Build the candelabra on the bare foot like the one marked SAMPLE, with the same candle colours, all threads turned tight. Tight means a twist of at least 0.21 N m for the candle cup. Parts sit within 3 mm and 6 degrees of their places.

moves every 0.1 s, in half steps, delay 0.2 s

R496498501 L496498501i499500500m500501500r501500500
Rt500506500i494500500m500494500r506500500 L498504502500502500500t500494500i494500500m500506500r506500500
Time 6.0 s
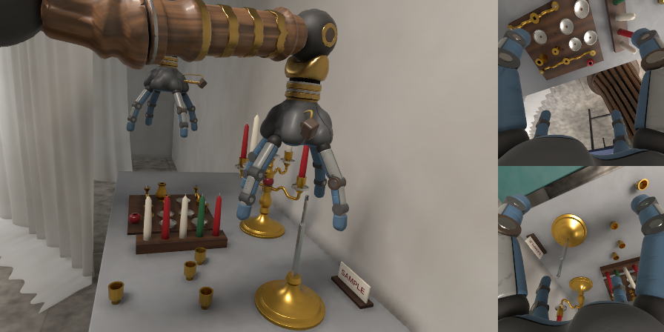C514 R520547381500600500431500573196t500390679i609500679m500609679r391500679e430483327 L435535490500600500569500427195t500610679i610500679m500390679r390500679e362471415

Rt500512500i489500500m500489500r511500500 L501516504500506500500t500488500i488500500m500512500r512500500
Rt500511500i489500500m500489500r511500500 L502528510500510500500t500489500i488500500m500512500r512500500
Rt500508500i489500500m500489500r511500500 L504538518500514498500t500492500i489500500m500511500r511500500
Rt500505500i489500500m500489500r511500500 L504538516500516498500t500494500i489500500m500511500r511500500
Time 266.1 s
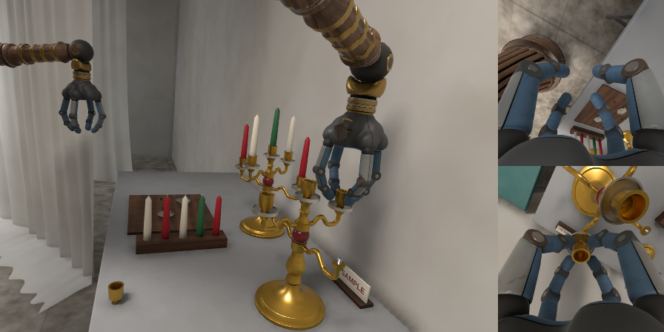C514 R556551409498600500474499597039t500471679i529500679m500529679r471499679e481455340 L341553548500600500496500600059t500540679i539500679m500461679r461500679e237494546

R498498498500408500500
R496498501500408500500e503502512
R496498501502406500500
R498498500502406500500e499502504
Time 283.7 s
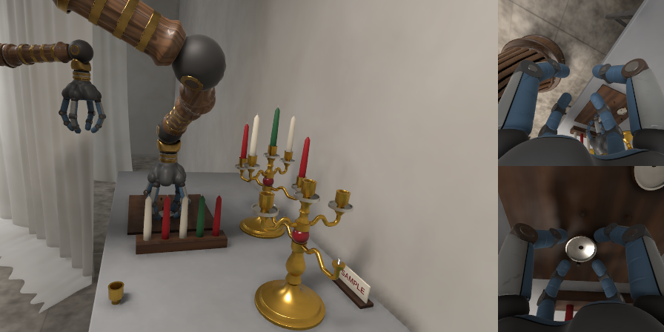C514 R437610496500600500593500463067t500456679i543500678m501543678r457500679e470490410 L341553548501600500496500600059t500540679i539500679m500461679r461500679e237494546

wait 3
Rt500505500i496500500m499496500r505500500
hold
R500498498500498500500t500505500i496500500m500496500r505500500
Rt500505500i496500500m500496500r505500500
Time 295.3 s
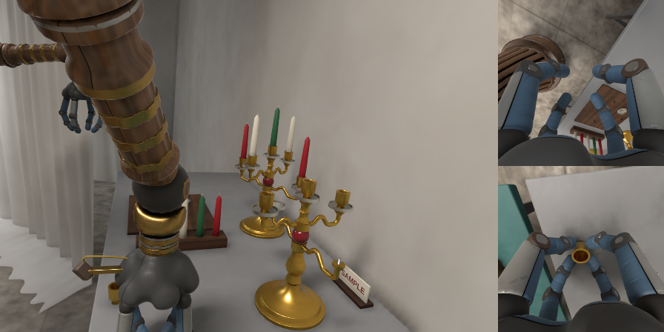C514 R468609357500600500552500586030t500476679i525500679m500526679r475500679e453458293 L341553548500600500496500600059t500540679i539500679m500461679r461500679e237494546

R498498500500502500500t500503499i495500498m500496498r505500498
Rt500506496i490500494m500490494r510500494
Rt500510494i484500491m500486491r515500491
R498496498i485500492
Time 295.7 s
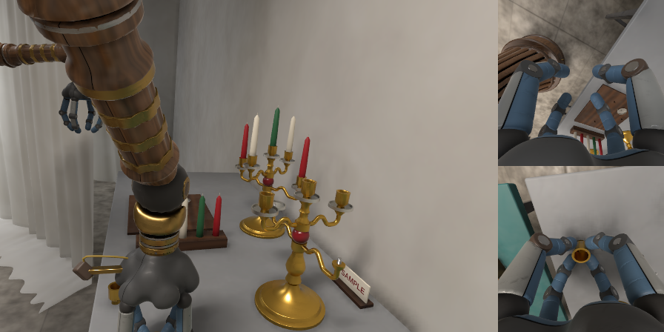C514 R468609357500600500552500586027t500477679i524500679m500523679r477500679e453458293 L341553548500600500496500600059t500540679i539500679m500461679r461500679e237494546

R498480500i486500493m501487494r514500493
R502462508500496500500
R506450527500484500500e521460518
R511444549500472500500e521474522
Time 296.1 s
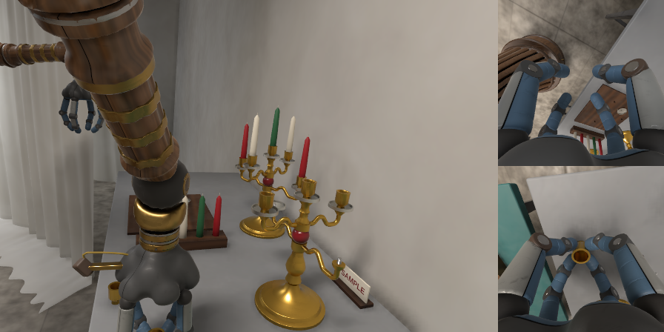C514 R468606357501600500552500586025t500478678i522500678m500522678r478500678e453457292 L341553547500600500496500600059t500540679i539500679m500461679r461500679e237494546

R519444565498466500500e530482534
R522446577500466500500e531492536
R525446581500466500500e531494538
R524448577500466500500e526502533
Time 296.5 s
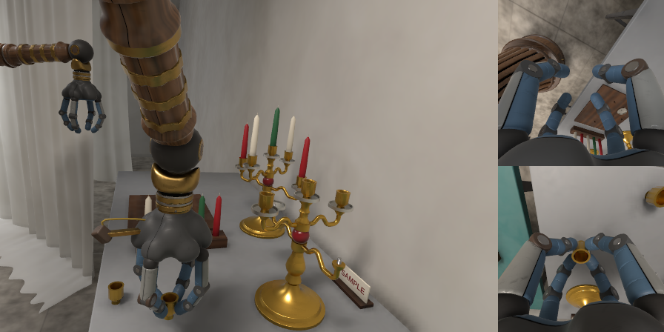C514 R472594369501600500532500595025t500478678i522500678m500522678r478500678e457450297 L341553548500600500496500600059t500540679i539500679m500461679r461500679e237494546

R528448576500464500500i487498493m501487493r514501493e533494544
R530452575500464500500
R534452578502466500500
R536452578502466500500
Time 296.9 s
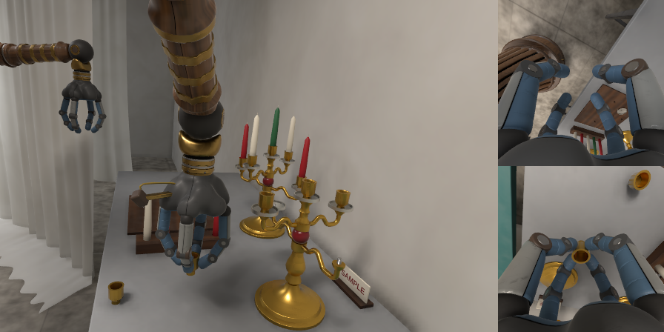C514 R478583386500600499505501600025t500478678i522500678m500522678r478500678e464448305 L341553547500600500496500600059t500540679i539500679m500461679r461500679e237494546

R536450576500466500500
R538446575500466500500e535464570
R543444572500466500500
R548444567500466500500
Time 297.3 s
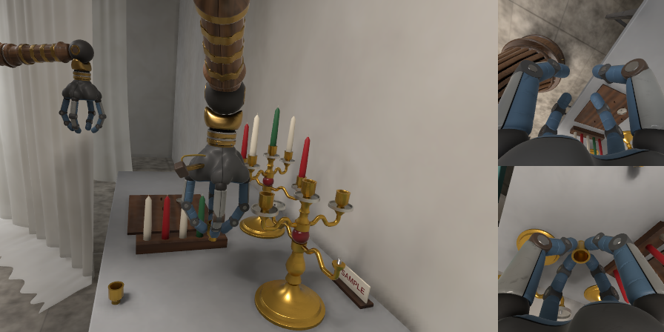C514 R487573404500600500478500598025t500478678i522500678m500522678r478500678e472441319 L341553548500600500496500600059t500540679i539500679m500461679r461500679e237494546

R559450560502466500500
R572454553502466500500e516486550
R576460546500466500500
R578466544500466498500
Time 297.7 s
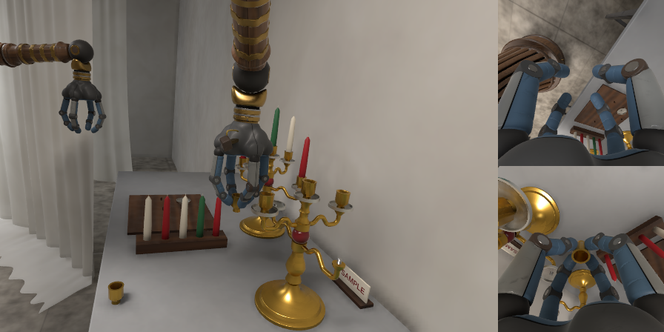C514 R500561418500600500453500588025t500478678i522500678m500522678r478500678e478435331 L341553548500600500496500600059t500540679i539500679m500461679r461500679e237493546

R575476540502466498500
R563492535502468500500e515520546
R542506523500476498500
R524516513500480498500
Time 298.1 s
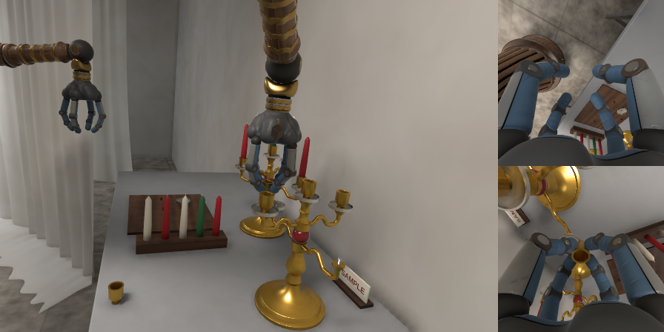C514 R517555428500600500432500573025t500478678i522500678m500522678r478500678e481436341 L341553548500600500496500600059t500540679i539500679m500461679r461500679e237494546

R507512503502458498500
R500502498502430498500e500510500
R497496497500418498500 Le505496505
R498496498500416498500
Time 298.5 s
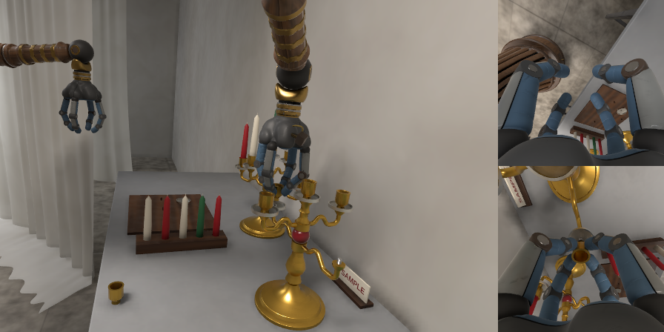C514 R522558431500600500414500550025t500478678i522500678m500522678r478500678e482440345 L341553548500600500496500600059t500540679i539500679m500461679r461500679e237494546

R498498500500418500500
R498502500500418500500e500512502
R500498500500416500500
R498496498500422500500e500506502
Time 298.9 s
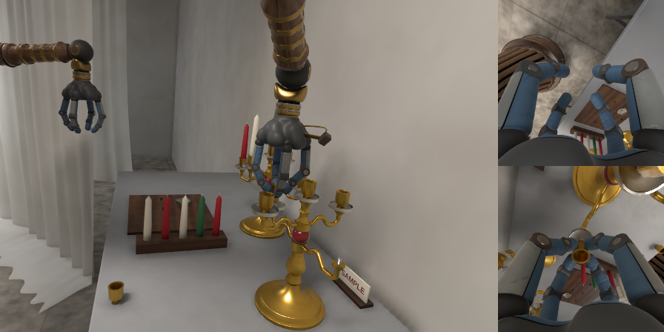C514 R522558431500600500401500489025t500478678i522500678m500522678r478500678e482442345 L341553548500600500496500600059t500540679i539500679m500461679r461500679e237493546

R497498497500452500500
R497498497
hold
hold
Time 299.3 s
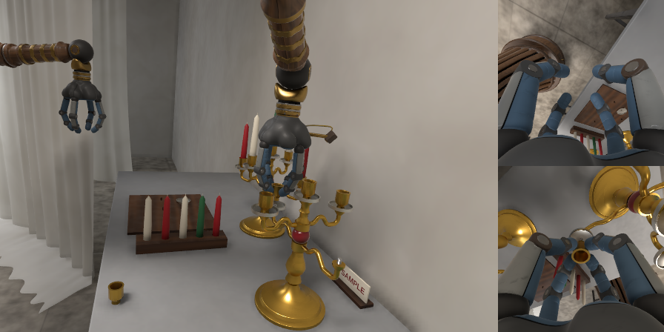C514 R522558431500600500416500445025t500478678i522500678m500522678r478500678e482442345 L341553548500600500496500600059t500540679i539500679m500461679r461500679e237494546

R500508498502500500500
R500516498
R499516496
R500512498
